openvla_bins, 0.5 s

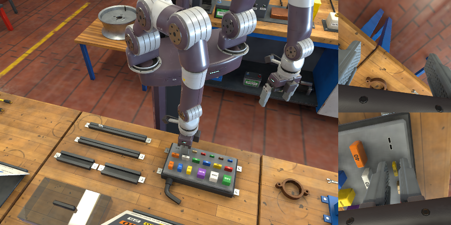R 67 142 939, 0 67 74, 29 -71 64, 18. L 402 -50 906, 0 67 75, 96 -21 20, 94. Base. Camera 855, 0 -67 -74

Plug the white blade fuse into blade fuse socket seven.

120 119 122 128 128 128 49 128 128 128 128 128 128 255 128 128 128
